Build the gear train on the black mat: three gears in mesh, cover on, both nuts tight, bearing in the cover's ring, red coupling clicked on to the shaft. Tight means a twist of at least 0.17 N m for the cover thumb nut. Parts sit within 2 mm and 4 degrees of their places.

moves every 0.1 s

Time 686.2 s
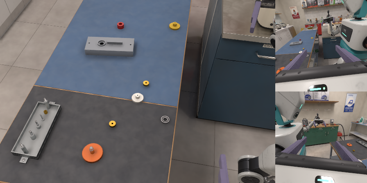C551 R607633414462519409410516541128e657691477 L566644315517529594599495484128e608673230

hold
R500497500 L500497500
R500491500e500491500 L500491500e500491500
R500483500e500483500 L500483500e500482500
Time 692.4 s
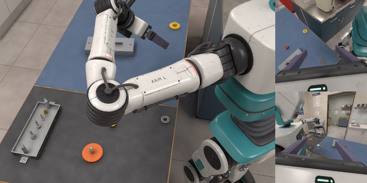C551 R620616476407519469472516595128e701674480 L514662442548576545570498429128e485619337

L480527479496490505500e519485475
L482523478497490504500e520488476
L484521478498490503500e521492476
L486519478499490502500e522494477
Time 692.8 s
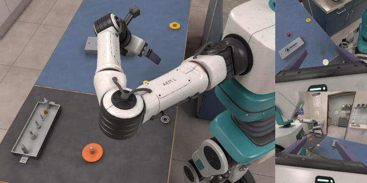C551 R620616476407519469472516595128e701674480 L506673433536580548581500441128e495614326

L490517480499491501500e520498480
L493515482499492501500e518500483
L494513485500492500500e517502484
L497510487501493499500e516502487
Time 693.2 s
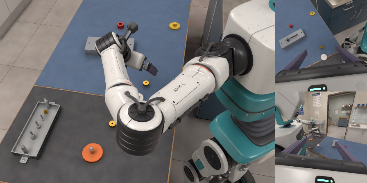C551 R620616476407519469472516595128e701674480 L502680425529580552588500452128e503614318

L498508490501495500500e513502490
L499507493500496500500e510502491
L499504495500497499500e507501494
L500502497e503502497
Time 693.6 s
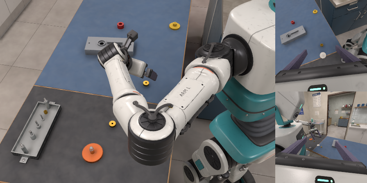C551 R620616476407519469472516595128e701674480 L502682421526579555591500458128e508614314

L500501499500500500500
hold
hold
L500508500500500500460
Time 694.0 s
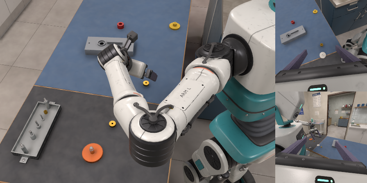C551 R620616476407519469472516595128e701674480 L502683421526579555591500458128e509615314

L500517500500500500460
L500529500500499500460
L500539500
L500543499
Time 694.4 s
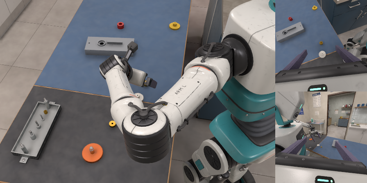C551 R620616476407519469472516595128e701674480 L502695421525579556591500459128e505615316

L499542499
L499532499
L500520499500500501460
L500510499500500501468
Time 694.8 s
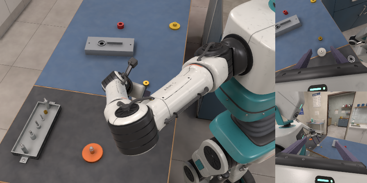C551 R620616476407519469472516595128e701674480 L502709421525579556591500459075e500617320

L500503500499500500500
hold
hold
hold
hold
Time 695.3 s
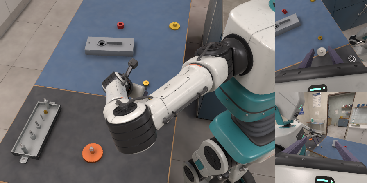C551 R620616476407519469472516595128e701674480 L502710421525579555591500459062e499617321

hold
L502504504500500500471
L503509508501500500500
L502513506
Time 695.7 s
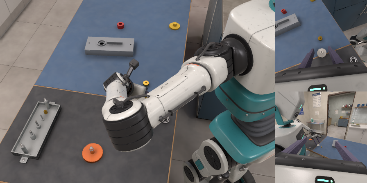C551 R620616476407519469472516595128e701674480 L503713423525579556591500458062e497618323

L501513502
L500512501
L499510500
L500506500
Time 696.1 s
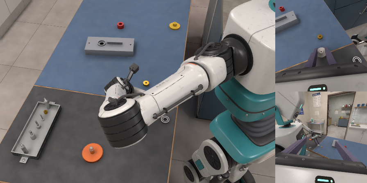C551 R620616476407519469472516595128e701674480 L503718423525579556591500458033e494619325

hold
hold
L500500500500500500467
hold
hold
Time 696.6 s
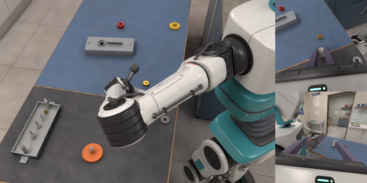C551 R620616476407519469472516595128e701674480 L503718423525579556591500459016e494620326

hold
hold
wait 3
L500493500
L499484499e508498493
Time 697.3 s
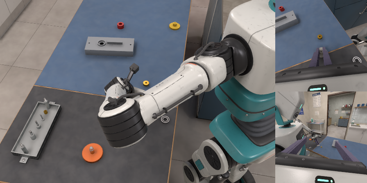C551 R620616476407519469472516595128e701674480 L503717423525579556591500459015e494619325

L496474498e513495487
L492468498500499500500e516494484
L492474498500498500500
L492484498500498500500
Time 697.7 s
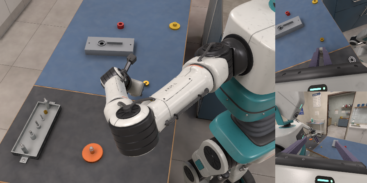C551 R620616476407519469472516595128e701674480 L500705422524579556592501460015e500617320

L495492499
hold
hold
hold
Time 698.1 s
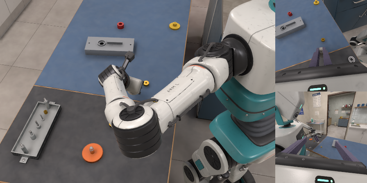C551 R620616476407519469472516595128e701674480 L499703422524579556592500461015e502617319

L492494498500499500500
L483488495500497500500
L470484491500494499500
L457484487500492500500
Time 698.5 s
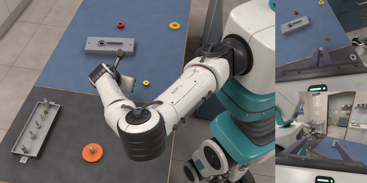C551 R620616476407519469472516595128e701674480 L488697419520579558594500467015e504616317

L451488485500491500500
L449495484500491500500e500507499
L448498485500491500500
L448500485500490501500
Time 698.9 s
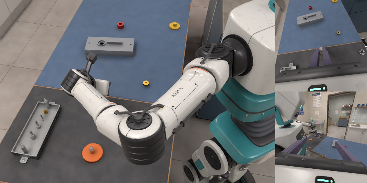C551 R620616476407519469472516595128e701674480 L466695412513579560598499480014e504619316

L448500484500490501500
L448500484500490501500
L449501484500490500500
L449501484500490500500
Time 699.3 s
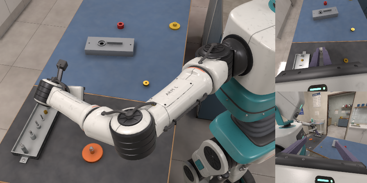C551 R620616476407519469472516595128e701674480 L443695405504579562600499495014e500621320

L448500484499490501500
L448500484499490501500
L449502484500490501500
L451503485500491501500
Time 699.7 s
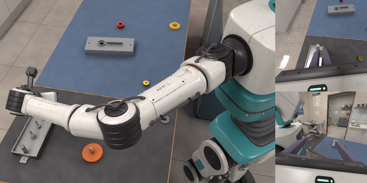C551 R620616476407519469472516595128e701674480 L420695397495579561600500509014e492624327

L463506489499493501500
L478508493499495501500
L491506496
hold
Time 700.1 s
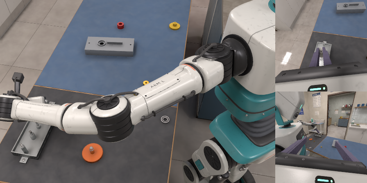C551 R620616476407519469472516595128e701674480 L412698394490579560599500515014e488626333

L500500500
hold
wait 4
L499507503
L498514505
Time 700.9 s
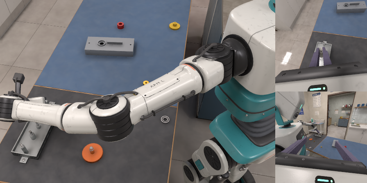C551 R620616476407519469472516595128e701674480 L412700395491579560599500515014e488626333

L498518505
L499518503501499500500
L499515502
L499511500500500500500
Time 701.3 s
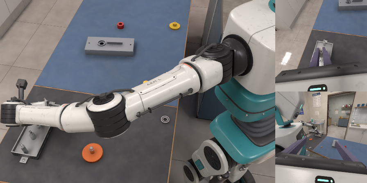C551 R620616476407519469472516595128e701674480 L411707397490578561599500516014e486628336

L500506500
hold
hold
hold
L500507500
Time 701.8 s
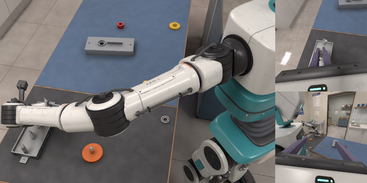C551 R620616476407519469472516595128e701674480 L411708397491579561599500515014e485628337

L500514500
L500515500
L500511500
L500506500
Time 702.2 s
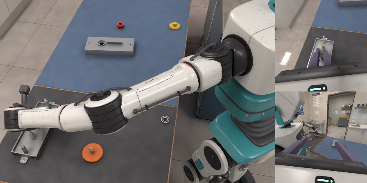C551 R620616476407519469472516595128e701674480 L411714397490579561599500515014e484629339

hold
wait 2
L500500500500500500515
L500500500500500500510
hold
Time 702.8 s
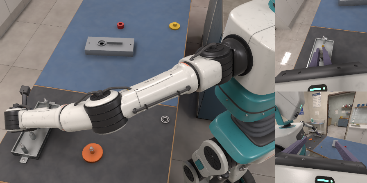C551 R620616476407519469472516595128e701674480 L411714397490579561599500515018e484629339

hold
hold
hold
hold
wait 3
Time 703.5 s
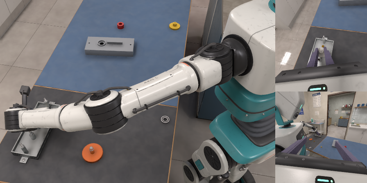C551 R620616476407519469472516595128e701674480 L411714397490579561599500515024e484629339

L500484500
L502467502
L511461511500501500500e510493482
L521465523501503500538e510495483
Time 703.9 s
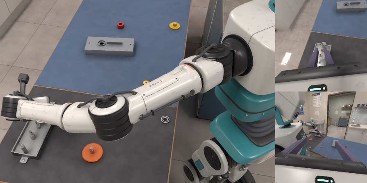C551 R620616476407519469472516595128e701674480 L414701400491579561599500514024e487627334

L529476532501504500500e508497487
L535487537501505500500
L538494540501506499500
L538498540501506499500
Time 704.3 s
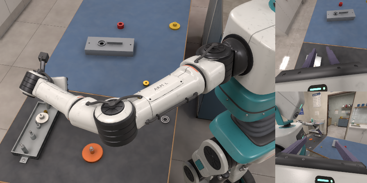C551 R620616476407519469472516595128e701674480 L430695417496578562600500507056e490625330

L537500540501505500500
L537500539501505500500
L538500539501505499500
L538500540501505499500
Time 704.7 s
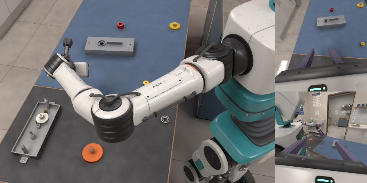C551 R620616476407519469472516595128e701674480 L446695434501578563600500499062e489624332

L537500540501506500500
L537501539501506500500
L538501539501505500500
L538501539501505500500
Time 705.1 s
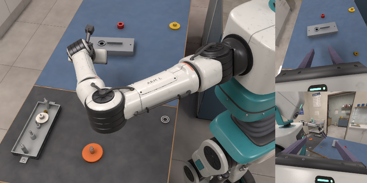C551 R620616476407519469472516595128e701674480 L463696452506577564600500491062e484627339

L538500540501505499500
L537500540501505499500
L537501539501505500500
L538500539501505500500e488509534
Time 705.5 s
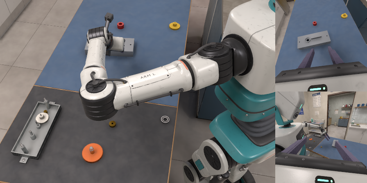C551 R620616476407519469472516595128e701674480 L479696470511576564599500483062e479632351

L538500539501505500500
L537500539501505500500
L537501539501505500500
L537500539501505500500
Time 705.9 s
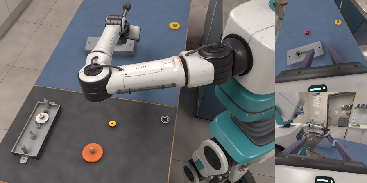C551 R620616476407519469472516595128e701674480 L496696487516575564597500476062e475636368

L537500539501506500500
L537500539501505500500
L537500539501505500500
L538500539501505500500e508505545
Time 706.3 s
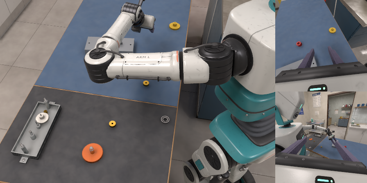C551 R620616476407519469472516595128e701674480 L513696505522575563595500468062e476640388

L538501539501505499500e511503545
L537501539501505500500
L537501539501505500500
L537501539502505500500
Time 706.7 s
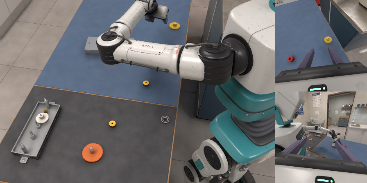C551 R620616476407519469472516595128e701674480 L529697522527574561592500460062e482642409

L537503538502505500500
L536508538501505499500
L534516536501504499500
L530523531501503500500
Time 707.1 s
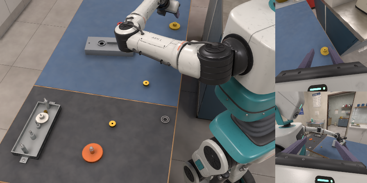C551 R620616476407519469472516595128e701674480 L545702539532573560589499453062e495646426

L518525519501502500500
L507522508
L500514502
hold
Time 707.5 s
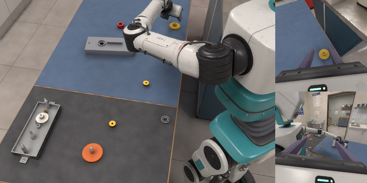C551 R620616476407519469472516595128e701674480 L549710542533573560588499452062e502651432

hold
hold
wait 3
L504504497500501500473
L508509495
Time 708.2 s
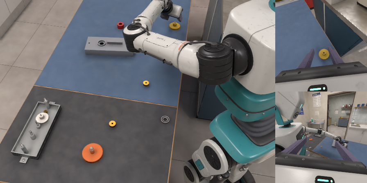C551 R620616476407519469472516595128e701674480 L549710542533573560588500452062e501651431

L506512497500500501500
L503513499
L501513500
L500511500
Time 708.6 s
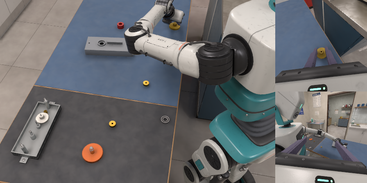C551 R620616476407519469472516595128e701674480 L551716541532573560588500452035e503654431

hold
L499501500
hold
L499500500500500500465
hold
L500500500
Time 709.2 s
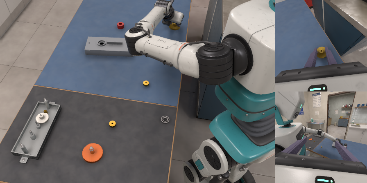C551 R620616476407519469472516595128e701674480 L551717541533573560588500452035e503655431

hold
hold
hold
hold
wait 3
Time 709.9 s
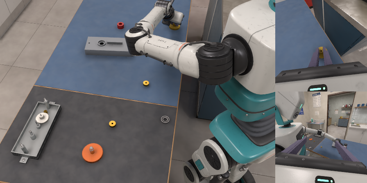C551 R620616476407519469472516595128e701674480 L551717541533573560588500452017e503655431

L500493500
L499485499
L496474497501499500500
L495467494500497500500e486481494
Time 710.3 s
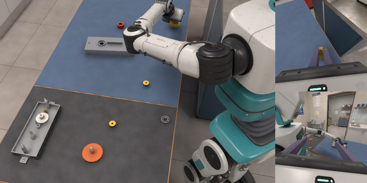C551 R620616476407519469472516595128e701674480 L550711540532573561588501453017e500652430

L494472493500497500500e488482496
L494483494500498500500
L496493497
hold
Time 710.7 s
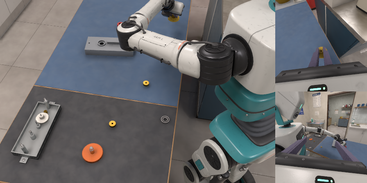C551 R620616476407519469472516595128e701674480 L548702538530573562590501456017e496646428

hold
L495494494500497500500
L487487487500494500500
L476484477500490500500
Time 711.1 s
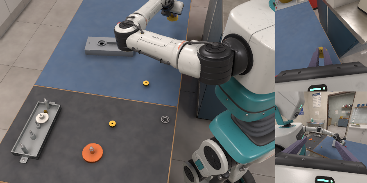C551 R620616476407519469472516595128e701674480 L545699535527573563592501460017e493645425

L468484468499486499500
L463489463499484499500
L461494462500483500500
L461498462500483500500
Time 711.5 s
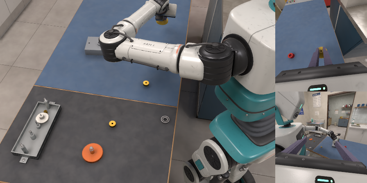C551 R620616476407519469472516595128e701674480 L529694520512572568598500483017e483643409

L460500461499482500500e484497462
L460501460499482500500e487496463
L460501460499483500500e489497461
L460502460499483500500e492498462
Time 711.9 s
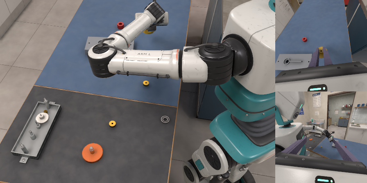C551 R620616476407519469472516595128e701674480 L512694502494573568600500509017e477642392

L460501460500482500500e494495463
L461500460500482500500
L461501459499483500500
L460501459499482500500
